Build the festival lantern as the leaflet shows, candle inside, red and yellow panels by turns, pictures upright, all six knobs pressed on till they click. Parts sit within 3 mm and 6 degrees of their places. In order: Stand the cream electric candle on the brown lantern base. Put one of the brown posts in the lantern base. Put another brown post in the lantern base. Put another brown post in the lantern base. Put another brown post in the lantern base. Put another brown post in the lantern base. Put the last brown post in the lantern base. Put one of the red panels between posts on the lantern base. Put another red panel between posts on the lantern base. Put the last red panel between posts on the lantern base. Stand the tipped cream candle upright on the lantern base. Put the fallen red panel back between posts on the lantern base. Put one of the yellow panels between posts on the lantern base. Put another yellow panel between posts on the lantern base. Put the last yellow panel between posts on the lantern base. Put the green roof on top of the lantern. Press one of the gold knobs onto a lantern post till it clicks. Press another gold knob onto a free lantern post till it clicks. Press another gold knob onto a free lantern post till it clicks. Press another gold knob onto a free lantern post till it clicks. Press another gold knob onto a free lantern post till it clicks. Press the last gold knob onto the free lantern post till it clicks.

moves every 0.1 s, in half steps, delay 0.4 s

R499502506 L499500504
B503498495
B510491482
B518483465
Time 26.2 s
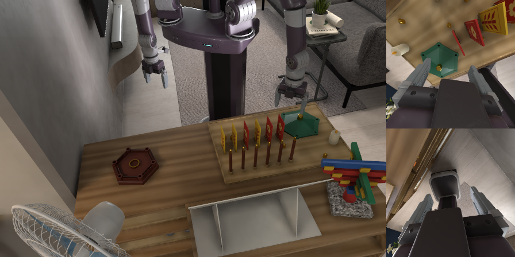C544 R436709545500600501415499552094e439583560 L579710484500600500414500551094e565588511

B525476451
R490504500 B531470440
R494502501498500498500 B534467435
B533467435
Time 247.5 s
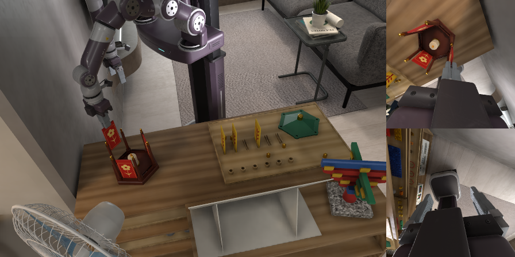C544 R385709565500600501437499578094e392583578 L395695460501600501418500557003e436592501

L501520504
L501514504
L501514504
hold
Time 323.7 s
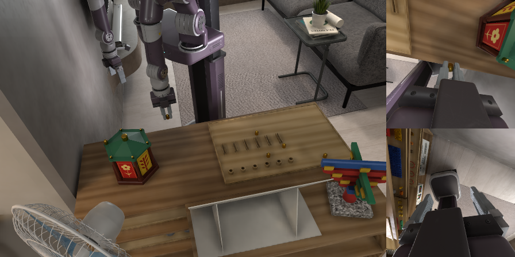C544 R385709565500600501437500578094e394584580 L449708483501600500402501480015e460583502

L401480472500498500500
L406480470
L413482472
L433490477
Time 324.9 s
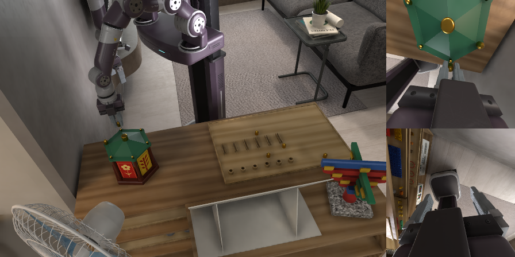C544 R385709565500600501437500578094e394583580 L403701470500600500402500478015e438591505

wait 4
L501500506
hold
hold
hold
L500500500
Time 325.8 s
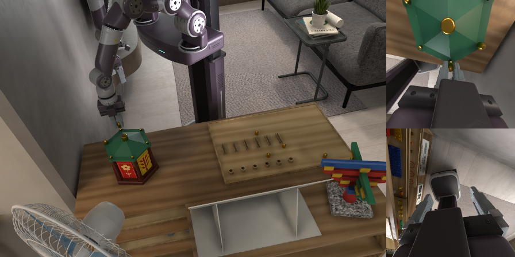C544 R385710565500600501437500578094e394584580 L403702470500600500402500478015e438592505

L502502498
L502510500
L501518504
L499520504
L499520504
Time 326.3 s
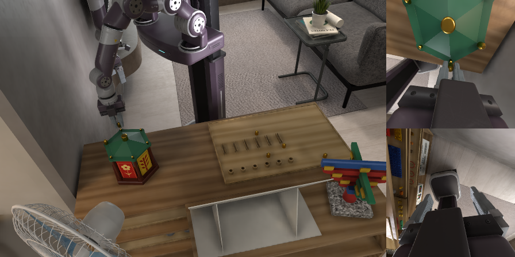C544 R385709565500600501437500578094e394584580 L403702469500600500402500478015e438592504

L501520504
L501516504
L503510505
L503510507500500500500
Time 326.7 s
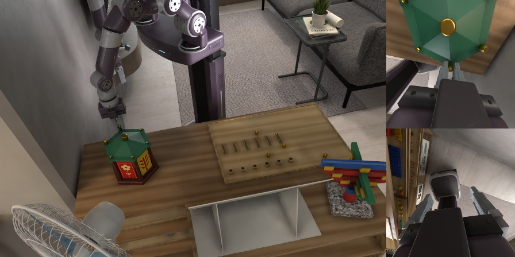C544 R385709565500600501437500578094e394584580 L403706469500600500402500478015e436595503

hold
L503510505
hold
hold
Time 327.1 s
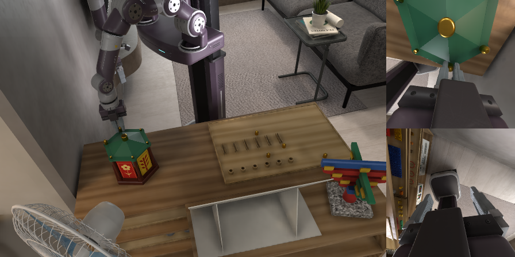C544 R385709565500600501437500578094e394584580 L403708469500600500402500478015e436596503

L503500507
L503492507
L501490504
hold
hold
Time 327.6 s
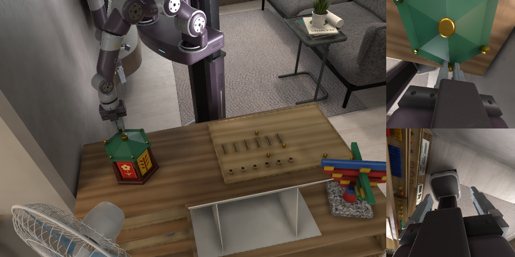C544 R385710565500600501437500578094e394584580 L403708469500600500402500478015e436596503

hold
hold
L501504504
L501506504
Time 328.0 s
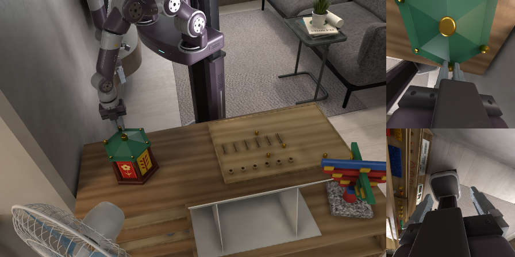C544 R385709565500600501437500578094e394583580 L403706469500600500402500478015e437595503

L501504504
L501502504500500500514
L501502504500500500510
hold
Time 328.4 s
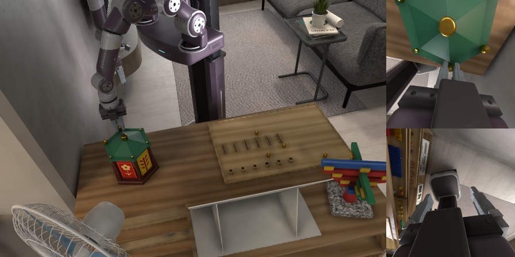C544 R385709565500600501437500578094e394583580 L403707469500600500402500478015e437595503

hold
hold
hold
L501478504
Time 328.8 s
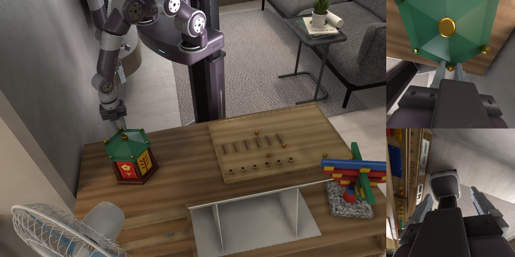C544 R385709565500600501437500578094e394583580 L403708469500600500402500478025e436596503

L507458505
L535454508
L565462511500500500507
L591480513
L603500515
L607514516
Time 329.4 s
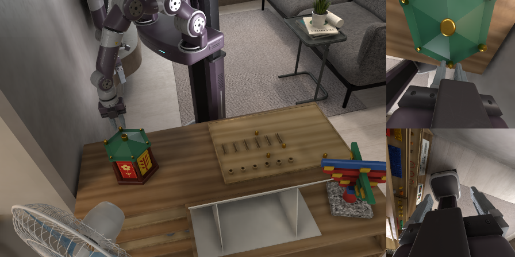C544 R385710565500600501437500578094e394584580 L404703469500600500402500478025e438592504

L607520516500502498500
L607524517
L607526517
L607528517
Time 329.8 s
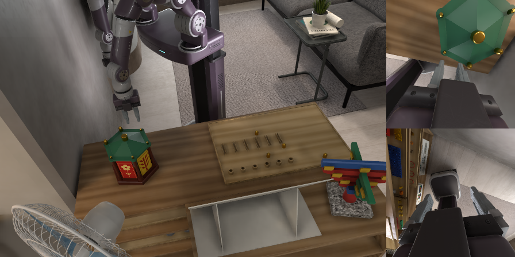C544 R385709565500600501437500578094e394584580 L422698471499600500402499478032e449583505

L607530516
L605532515500502498500
L603532517
L603532517
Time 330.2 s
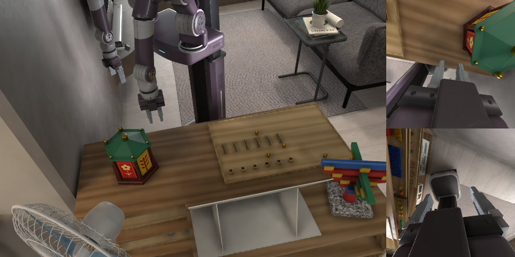C544 R385710565500600501437500578094e394584580 L444703474499600500402499479032e460582502

L605532517
L605534517
L603534515
L603534515500502500500
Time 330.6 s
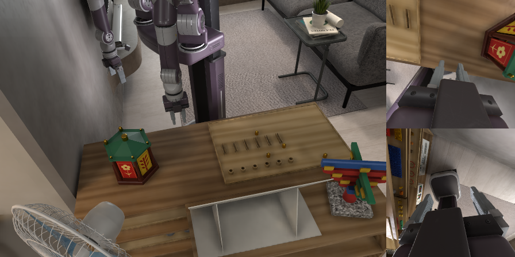C544 R385709565500600501437500578094e394584580 L470711476499600500402499480032e476586496

L601532513
L604532511
L606532509
L606532509
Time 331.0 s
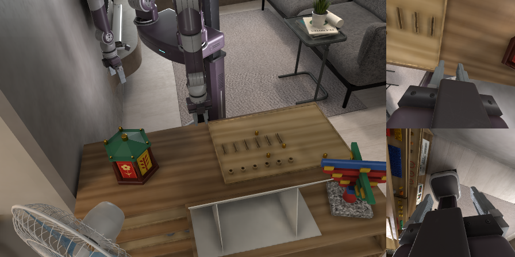C544 R385709565500600501437500578094e394584580 L490717479500600500402500480032e489590492

L608532510
L608532510498502498500
L608532510
L602530509
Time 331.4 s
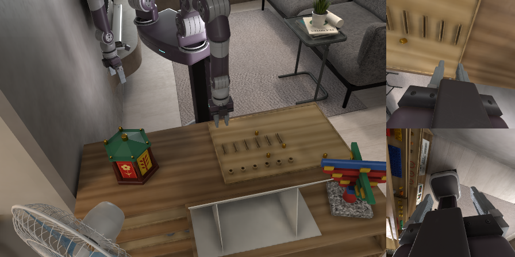C544 R385709565500600501437500578094e394584580 L514726482499600500402500481032e515599491

L590528507
L564526502500500500500
L537522498
L518516499
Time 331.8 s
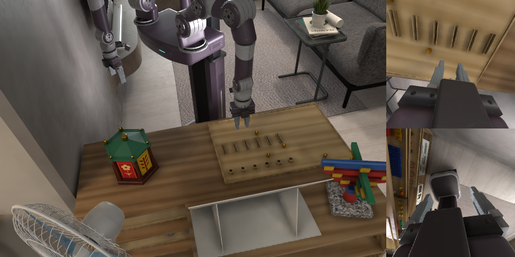C544 R385709565500600501437500578094e394584580 L534732484500600500402500482032e530605493

L506510501
L502506502
hold
hold
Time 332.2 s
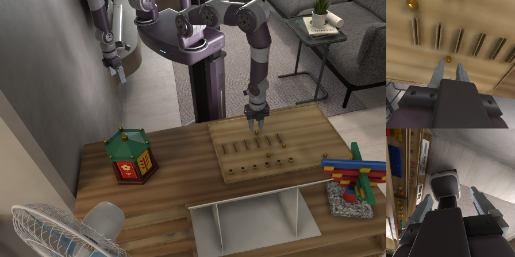C544 R385709565500600501437499578094e394584580 L547738485500600501402501482032e540611496

hold
hold
hold
L500500500
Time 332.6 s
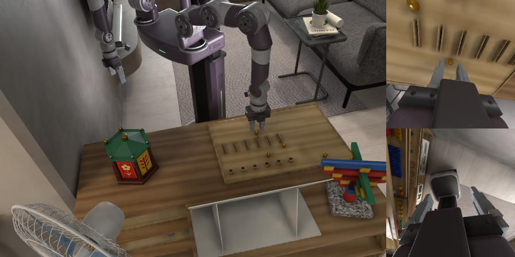C544 R385709565500600501437499578094e394584580 L548739485501600501402501482032e540612496

hold
hold
hold
L502510502
L504520503
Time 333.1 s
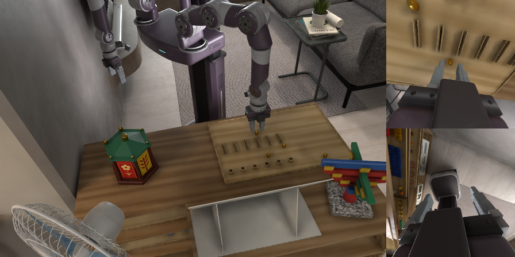C544 R385709565500600501437499578094e394584580 L548739485501600501402501482032e540612495

L502524502498502502500
L499522504
L499514504
L499504504
hold
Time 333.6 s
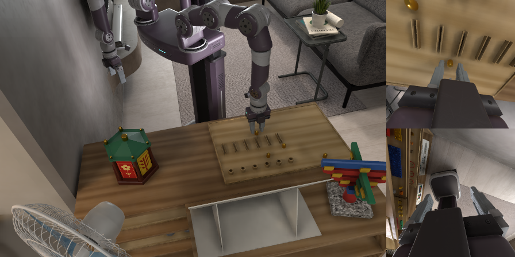C544 R385710565500600501437499578094e394584580 L548741485501600501402501482032e540614495

L497500506498500502468
hold
hold
hold
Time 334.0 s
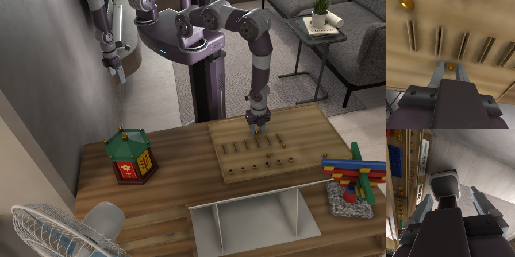C544 R385709565500600501437499578094e394584580 L548744485501600501401501483032e541617495

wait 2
L500480502
L496456499
L475436494
L450426484
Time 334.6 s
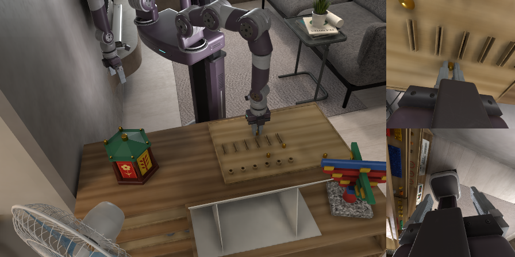C544 R385709565500600501437499578094e394584580 L548744485501600501401501483015e540617495

L427432474
L414446470499498504500
L407458464
L405462462
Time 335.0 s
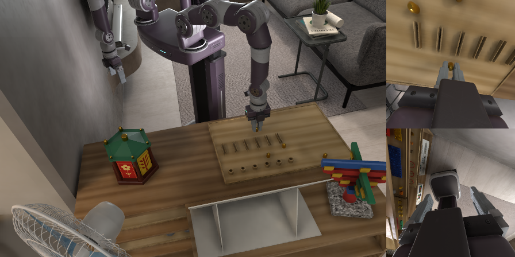C544 R385709565500600501437499578094e394584580 L546736483501600500401501483015e538609495

L403466462500500502500
L403470462
L403474462
L401474459498498502500
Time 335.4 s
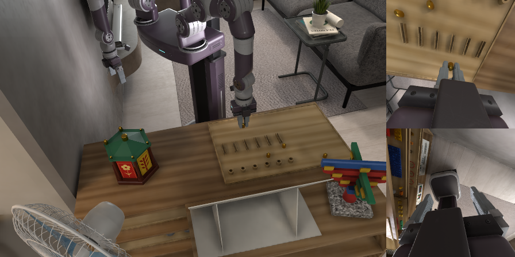C544 R385710565500600501437499578094e394584580 L526722475500600500402500482015e518594489

L401476459
L401478461
L401480459
L401480459500498502500
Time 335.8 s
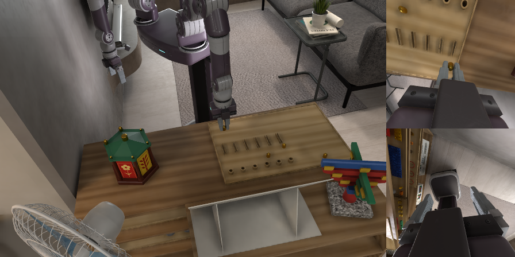C544 R385710565500600501437499578094e394584580 L505715466500600500402500482015e499588485

L399480461
L399480461
L399482459
L399482459
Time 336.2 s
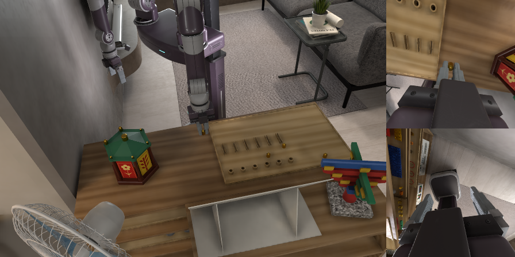C544 R385710565500600501437499578094e394584580 L483710457500600499402500481015e482586485

L399480459500498502500
L401480461
L399480459
L401482461498498502500
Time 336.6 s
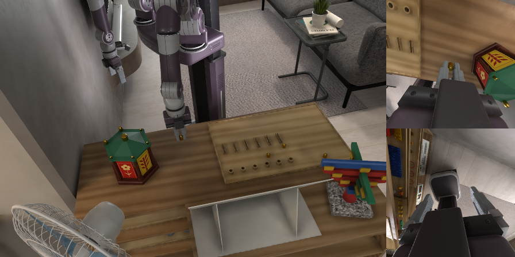C544 R385709565500600501437499578094e394584580 L464706449500600499402500480015e472587485

L405482462
L410484465
L433494477
L458504487
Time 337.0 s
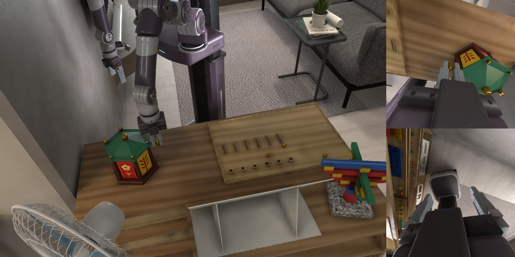C544 R385709565500600501437499578094e394584580 L443702440500600500402500479015e460591485

L481512495
L494516501
L501514504
L501508504
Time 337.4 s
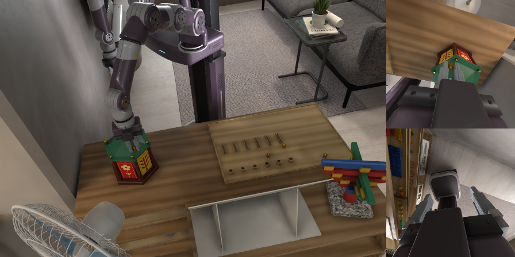C544 R385710565500600501437500578094e394584580 L424699432499600499402499478015e451598485

hold
hold
hold
hold
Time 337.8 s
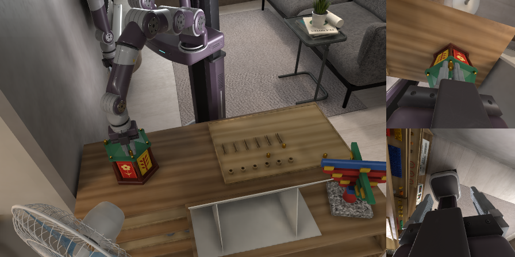C544 R385709565500600501437499578094e394583580 L421702431499600499402499478015e449602484

hold
L501500508
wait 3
L503500507
L503502509502500498500
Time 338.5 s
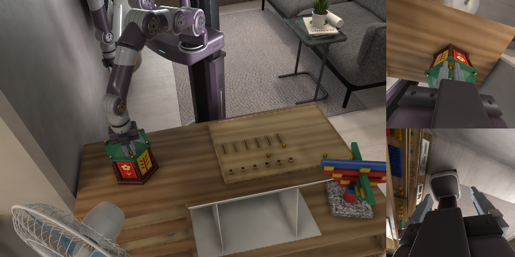C544 R385709565500600501437499578094e394584580 L421702431499600499402499478015e449602484

L501510508
L501516506
L501522506
L501522506
L501520506
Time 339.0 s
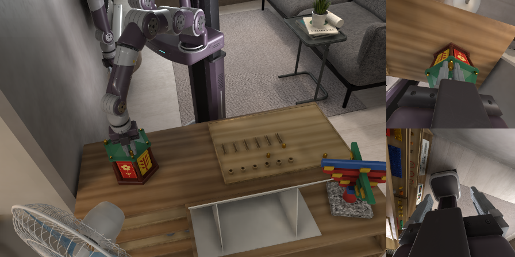C544 R385709565500600501437499578094e394584580 L421703432500600500402500478015e449602484

L501516504
L503512507
hold
hold
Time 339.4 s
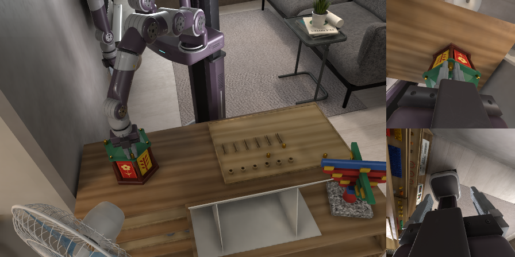C544 R385709565500600501437500578094e394583580 L421707432500600500402500478015e448605482

L503502505
L503492507
L503490507
hold
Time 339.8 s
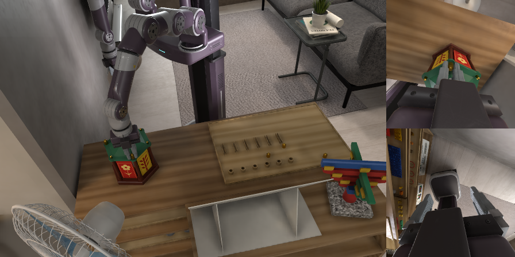C544 R385709566500600500437500578094e394584580 L421708432499600500402499478015e448606482

hold
hold
hold
L501502504
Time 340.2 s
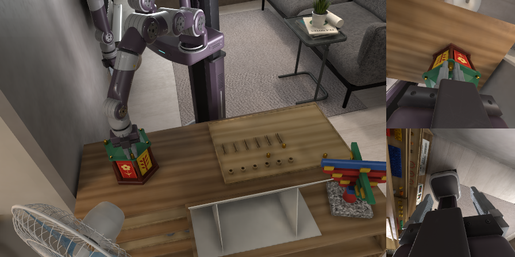C544 R385710565500600501437499578094e394584580 L421707432499600500402499478015e449604483

L501506504
hold
L501502506498500500515
L501500506498500500510
hold
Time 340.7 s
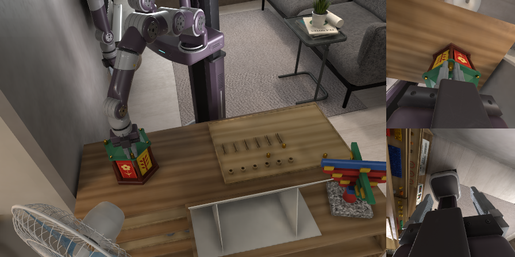C544 R385709565500600501437499578094e394583580 L421707432499600500402499478015e449605483

hold
hold
hold
L503478505
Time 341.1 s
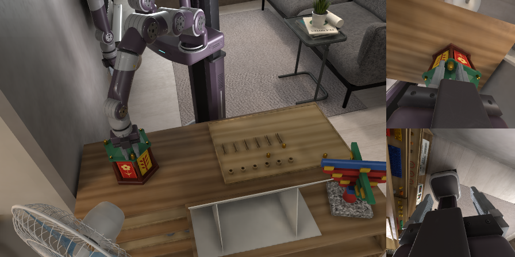C544 R385709565500600501437499578094e394583580 L421707432499600499402499478028e448605483

L507458505
L535456510500506500500
L564470515500512500507
L588494517498516500500
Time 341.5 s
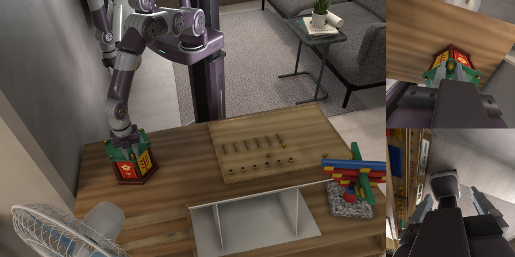C544 R385710565500600501437499578094e394584580 L421706432500600500402500478025e449604483

L602516519498518500500
L608524520500518500500
L608526522500516498500
L608526522498516498500
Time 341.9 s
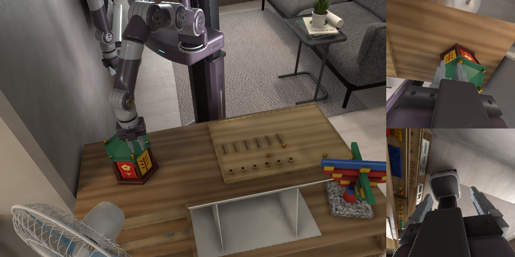C544 R385710565500600501437500578094e394584580 L431699433499600499401499484032e453596485

L606524521496514499500
L606526521498514500500
L608526520498512498500
L608526520498512498500
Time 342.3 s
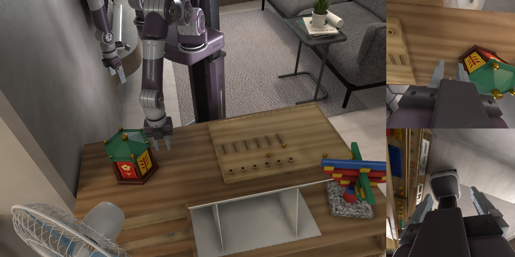C544 R385709565500600501437499578094e394584580 L454705436499600498400499497032e465592483

L608526522498512500500
L608526520498510500500
L608528520498510498500
L606528519498510498500
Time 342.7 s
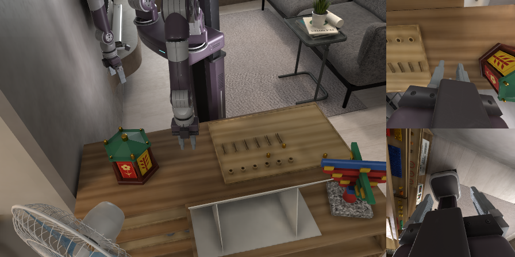C544 R385709565500600501437500578094e394584580 L480711440499600496400499509032e482592481

L606528519498510500500
L606528519496510499500
L606530521496510499500
L606532521498512500500
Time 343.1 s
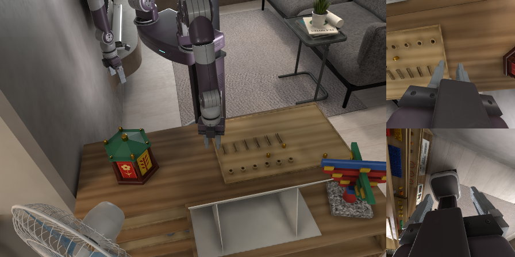C544 R385709565500600501437500578094e394584580 L503717443498600495401499517032e498596480

L606532519498512500500
L604534519498512498500
L602536519498514498500
L596540518498514500500
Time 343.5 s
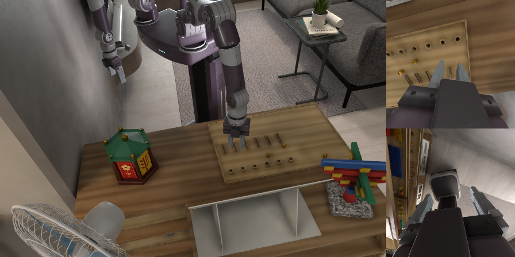C544 R385709565500600501437500578094e394584580 L526723447497600494403499525032e515602483

L582542518498512500500
L555542513
L525536506498502498500
L508524503498502498500
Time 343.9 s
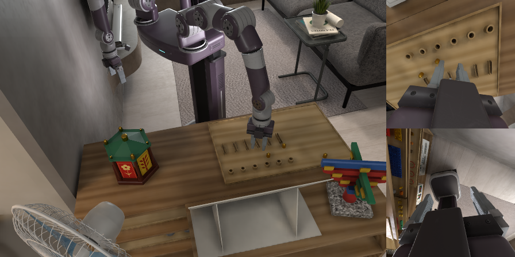C544 R385709565500600501437499578094e394584580 L548731450496600493406499535032e530613487

L501512504
L499506504
L499502504
hold
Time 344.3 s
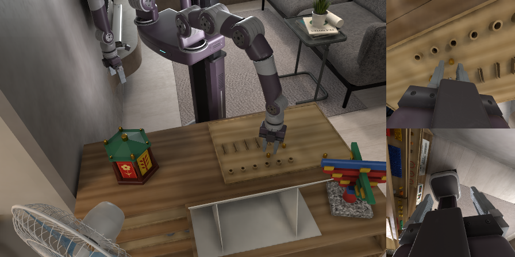C544 R385709565500600501437499578094e394584580 L556738451496600493407499538032e534620488

hold
hold
hold
L497500504
hold
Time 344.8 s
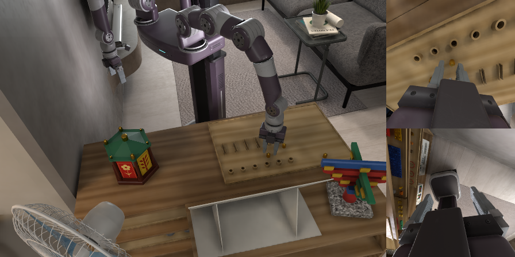C544 R385709565500600501437499578094e394584580 L556739451497600493408500538032e534622488

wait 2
L495506503
L491514505498500502500
L493524505
L497526504498500500500
L499518504
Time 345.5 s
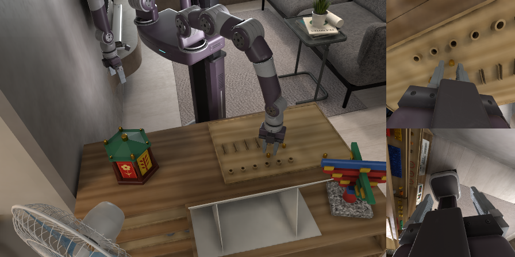C544 R385709565500600501437499578094e394584580 L556739451497600493408500538032e534622488

hold
hold
L497498504500500500468
hold
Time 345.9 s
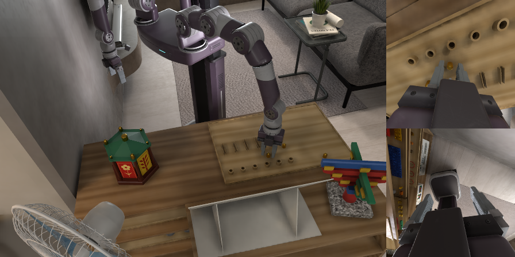C544 R385709565500600501437499578094e394584580 L554744451496600492408500538032e534626487

L499500504
hold
hold
hold
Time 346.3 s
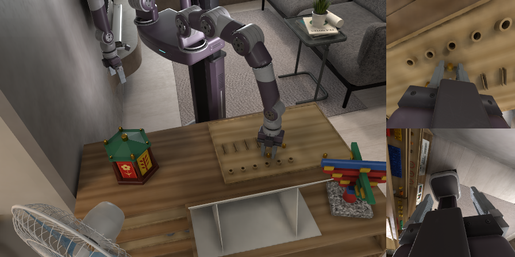C544 R385709565500600501437499578094e394584580 L554744451497600492408500538016e534626487

L499480504
L495458503
L478436500
L454426498
L428436496500498502500
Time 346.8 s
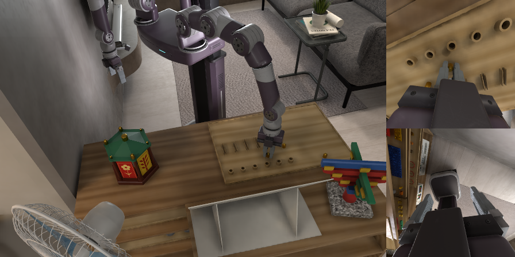C544 R385710565500600501437499578094e394584580 L554744451497600492408500538015e534625487

L408454493
L398466491
L396470489500502502500
L394472491
